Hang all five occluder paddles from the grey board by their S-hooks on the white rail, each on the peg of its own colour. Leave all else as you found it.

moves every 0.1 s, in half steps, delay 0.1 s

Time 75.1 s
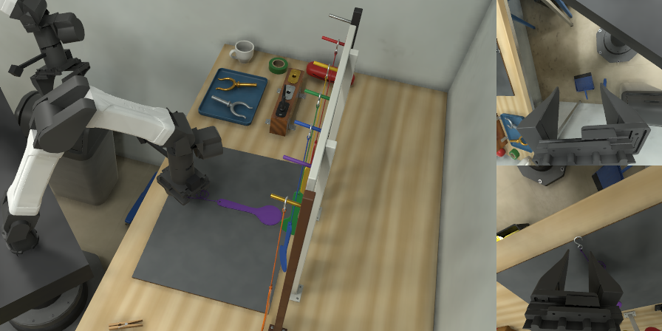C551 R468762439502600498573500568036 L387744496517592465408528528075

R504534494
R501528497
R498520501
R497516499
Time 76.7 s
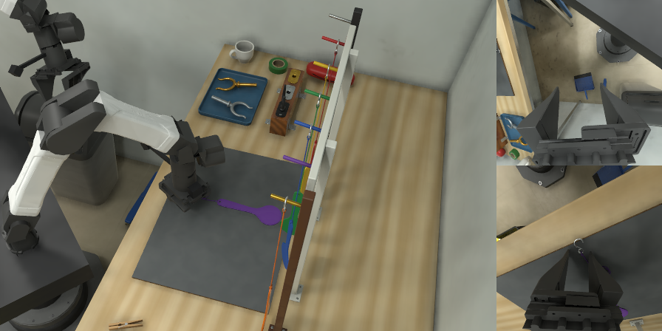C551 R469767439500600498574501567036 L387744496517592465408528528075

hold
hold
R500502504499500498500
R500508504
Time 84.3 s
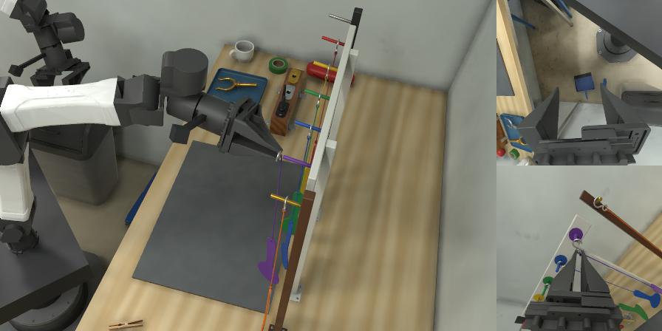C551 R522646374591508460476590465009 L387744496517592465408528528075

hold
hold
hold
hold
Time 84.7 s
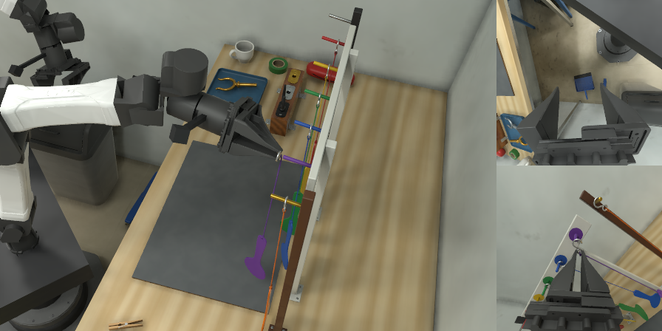C551 R522646374591508460476590465009 L387744496517592465408528528075

hold
hold
hold
hold
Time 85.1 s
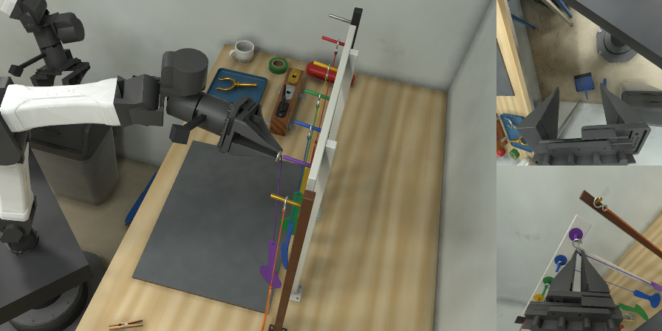C551 R522646374591508460476590465009 L387744496517592465408528528075

hold
R502488495498500496500
R508486492
R512488493
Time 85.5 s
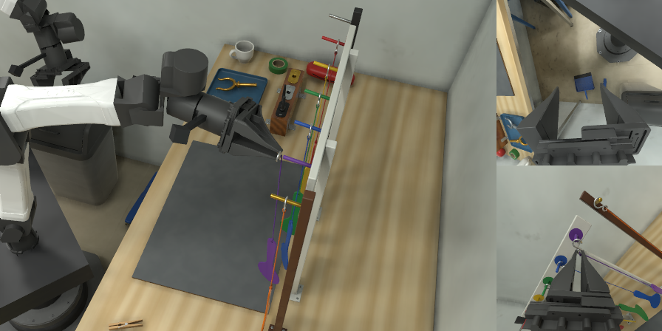C551 R522645374591508460476590464009 L387744496517592465408528528075

R515496494
R520502496
R522504495
R524504494498500501500
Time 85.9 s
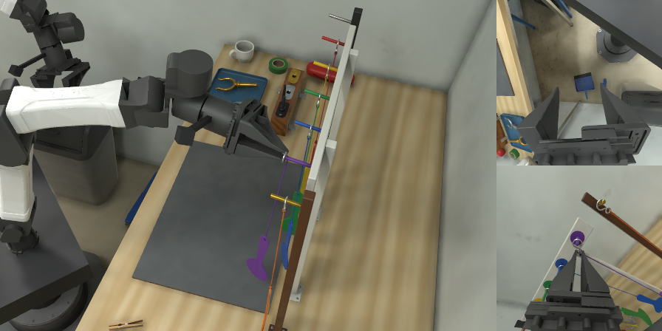C551 R525645373591507460477591464009 L387744496517592465408528528075

R523504492
R523502492
R519500494
R514498496
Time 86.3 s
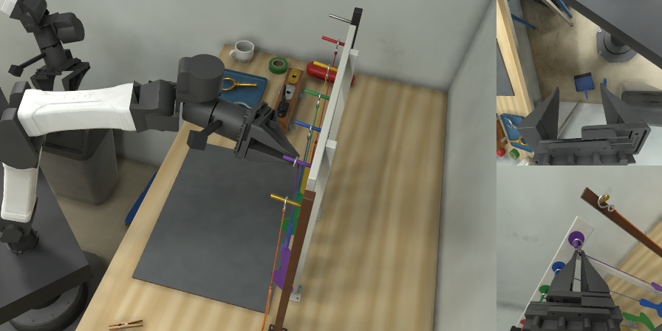C551 R529646372591507460477590464009 L387744496517592465408528528075

hold
hold
hold
hold
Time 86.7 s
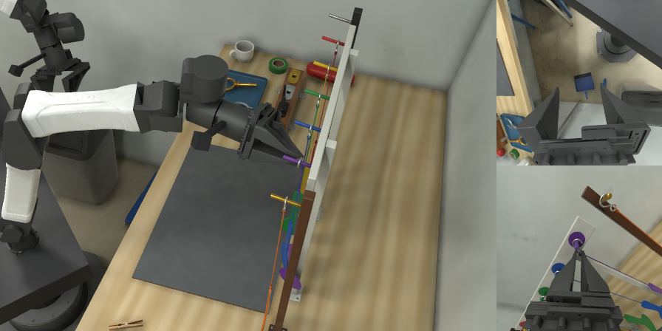C551 R530646372591507460477590464009 L387744496517592465408528528075

hold
hold
hold
hold
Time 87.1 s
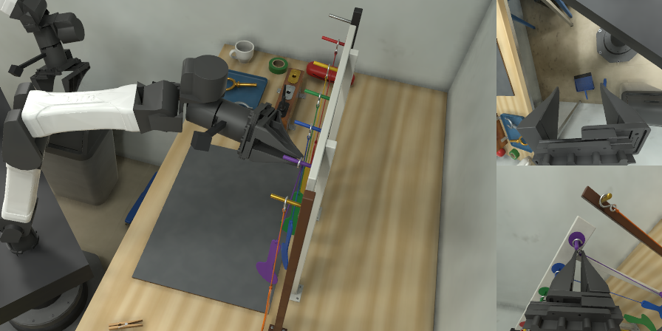C551 R530646372591507460477590464009 L387744496517592465408528528075

hold
hold
hold
hold
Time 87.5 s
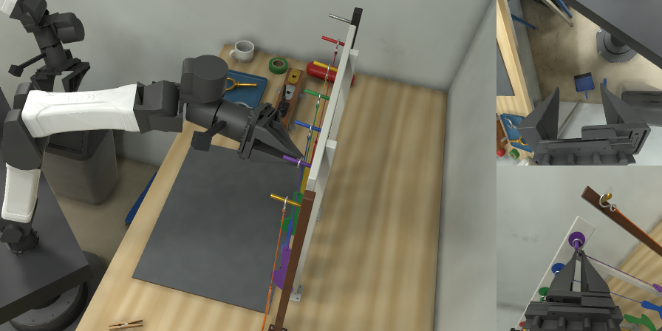C551 R530646372591507460477590464009 L387744496517592465408528528075

hold
hold
hold
hold
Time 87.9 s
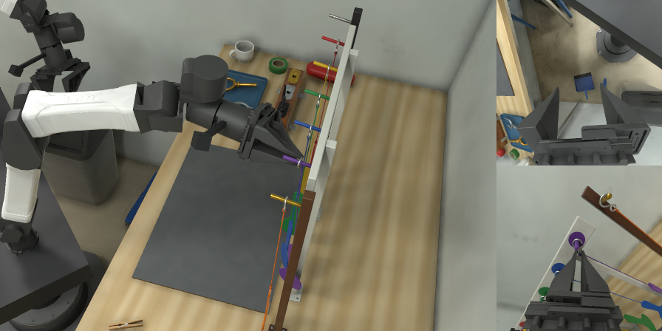C551 R530646372591507460477590464009 L387744496517592465408528528075

hold
hold
hold
hold
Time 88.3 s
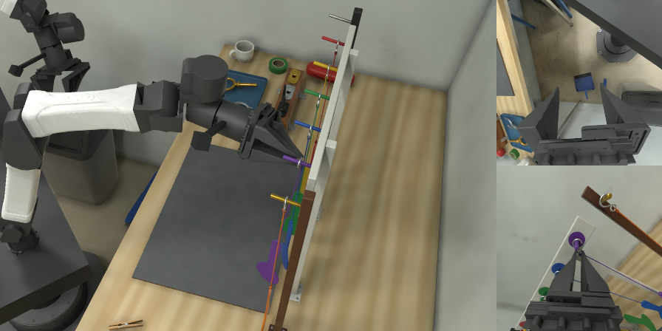C551 R530646372591507460477590464009 L387744496517592465408528528075

hold
hold
hold
hold
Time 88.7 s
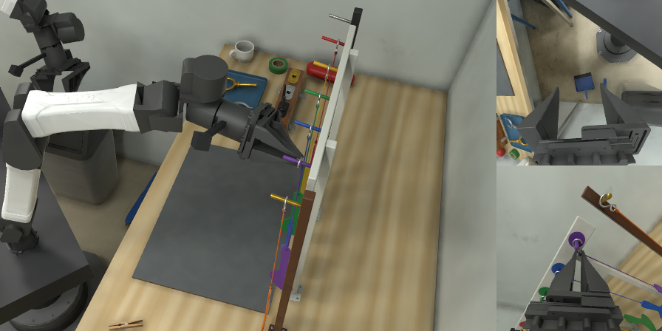C551 R530646371591507460477590464009 L387744496517592465408528528075

hold
hold
hold
hold
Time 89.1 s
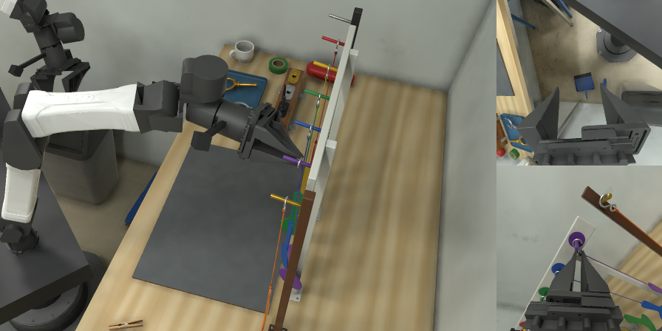C551 R530646371591507460477590464009 L387744496517592465408528528075

hold
hold
hold
hold
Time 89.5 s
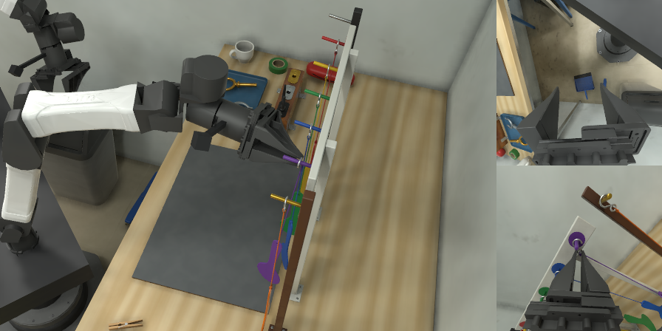C551 R530646371591507460477590464009 L387744496517592465408528528075

hold
hold
hold
hold
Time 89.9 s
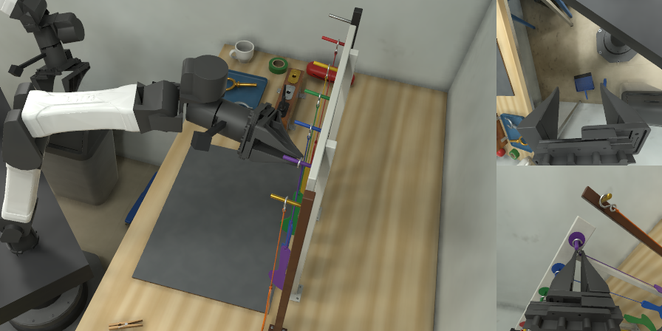C551 R530646371591507460477590464009 L387744496517592465408528528075

hold
hold
hold
hold
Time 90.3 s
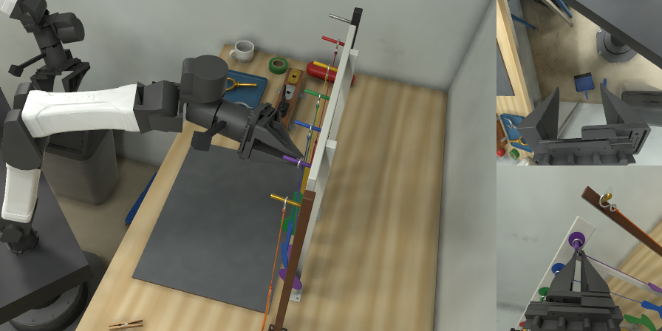C551 R530646371591507460477590464009 L387744496517592465408528528075

hold
hold
hold
hold
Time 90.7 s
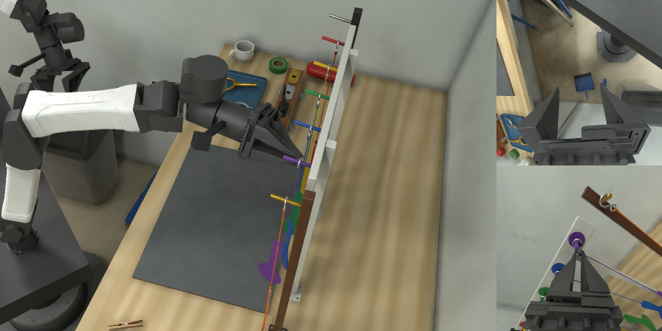C551 R530646371591507460477590464009 L387744496517592465408528528075

hold
hold
hold
hold
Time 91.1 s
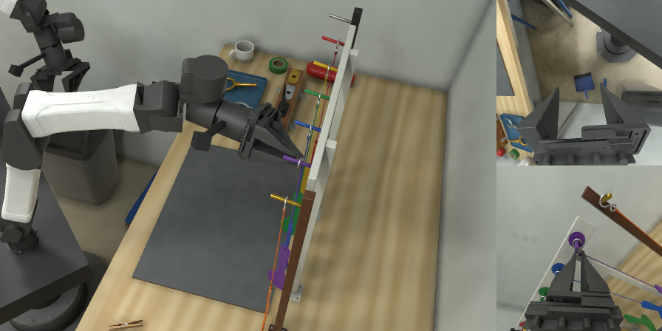C551 R530646371591507460477590464009 L387744496517592465408528528075

hold
hold
R502500499500498500527
hold
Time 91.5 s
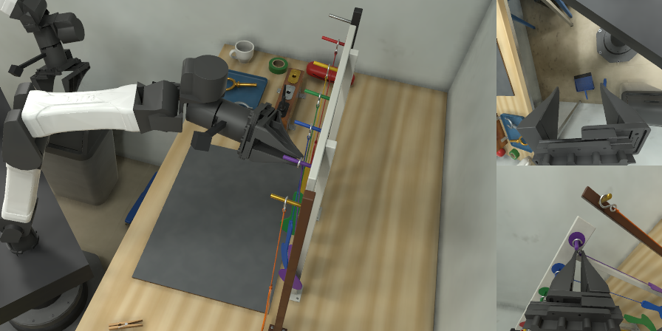C551 R530646371591507460477590464009 L387744496517592465408528528075

hold
hold
R496500500
R484502503
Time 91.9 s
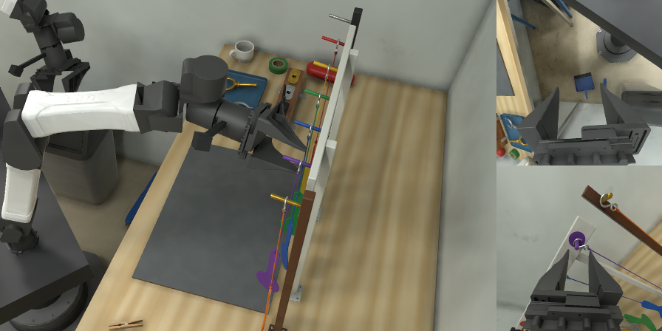C551 R530646372592507460477590464036 L387744496517592465408528528075

R465506504
R445506508
R427508518501498502500
R413518526502494506500
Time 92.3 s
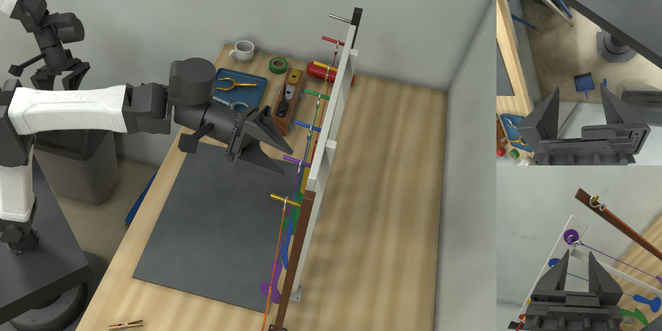C551 R524648373591508460476590464036 L387744496517592465408528528075

R403530528502492510500
R398538526503490512500
R402540524503490512500
R407542526502488514500
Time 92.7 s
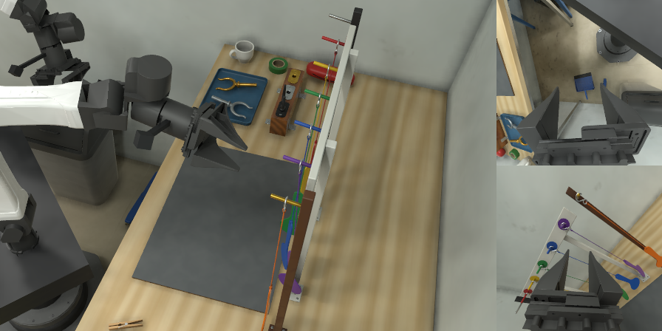C551 R506653378593514465473589464036 L387744496517592465408528528075

R417540524503488516500
R431534521504488514500
R451526517502492510500
R472516510
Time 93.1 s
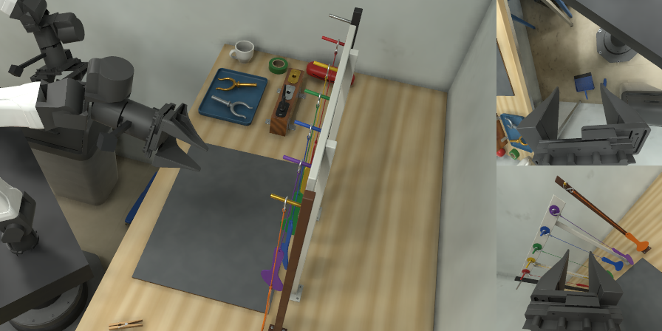C551 R491659382593522472468587463036 L387744496517592465408528528075

R490508507502498504500
hold
hold
hold
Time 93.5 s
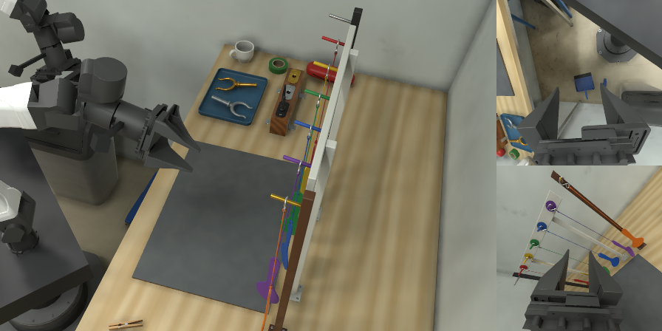C551 R489660382593524473467587463036 L387744496517592465408528528075

hold
hold
hold
hold
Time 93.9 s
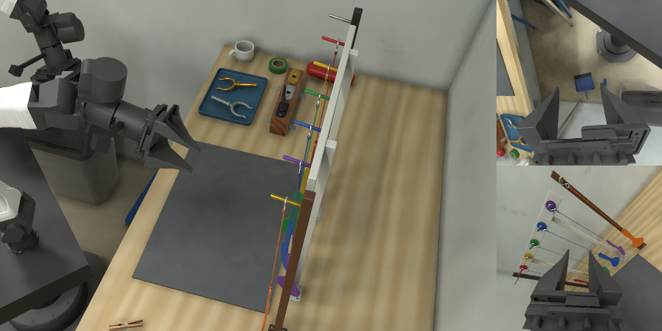C551 R489660382593524473467587463036 L387744496517592465408528528075

hold
hold
hold
hold
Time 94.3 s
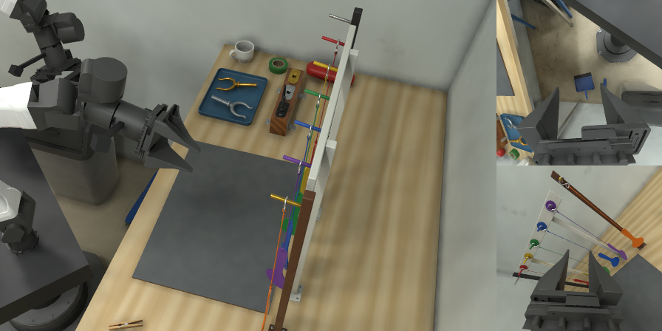C551 R489660382593524473467587463036 L387744496517592465408528528075

hold
hold
hold
hold
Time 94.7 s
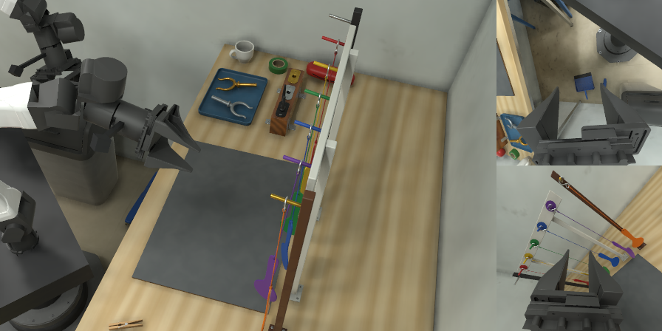C551 R489660382593524473467587463036 L387744496517592465408528528075

R499500503
hold
hold
hold
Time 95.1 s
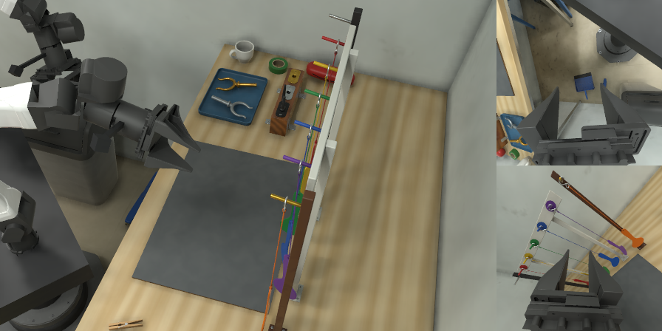C551 R489660382593524473467587463036 L387744496517592465408528528075

hold
hold
hold
hold
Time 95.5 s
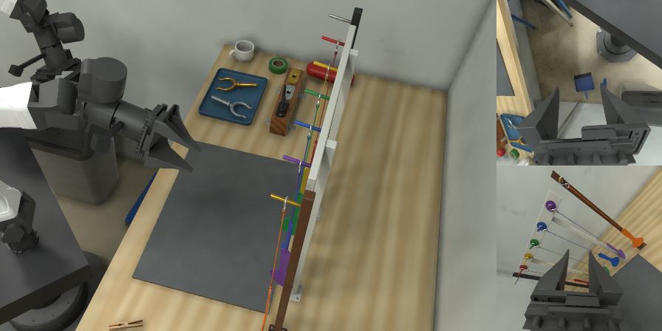C551 R489660382593524473467587463036 L387744496517592465408528528075

hold
hold
hold
hold
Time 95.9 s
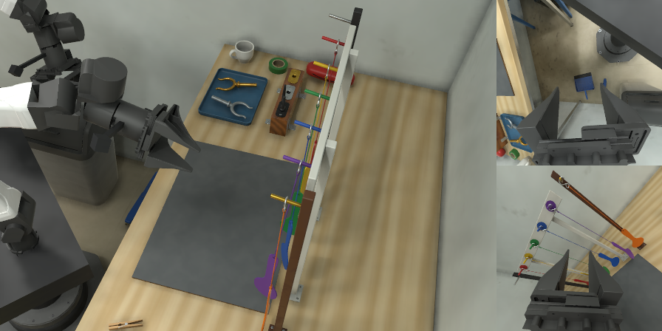C551 R489660382593524473467587463036 L387744496517592465408528528075

hold
hold
hold
hold
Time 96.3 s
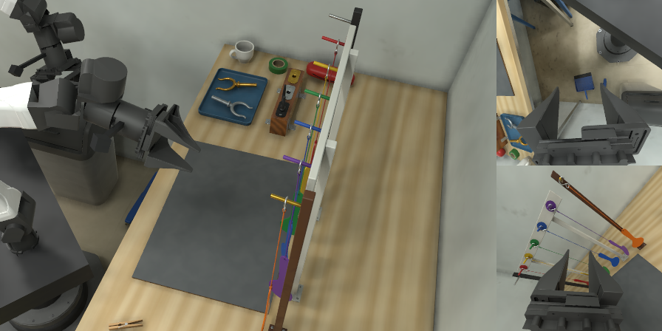C551 R489660382593524473467587463036 L387744496517592465408528528075

hold
hold
hold
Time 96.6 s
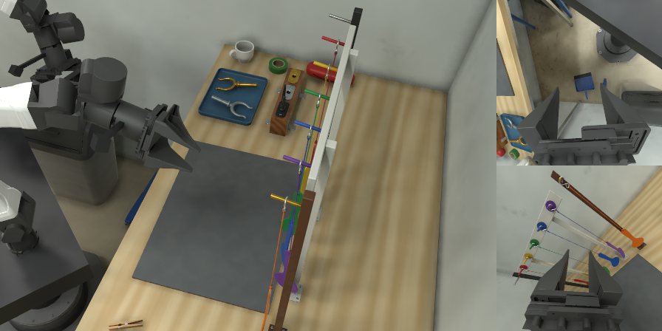C551 R489660382593524473467587463036 L387744496517592465408528528075

hold
hold
hold
hold
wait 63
done
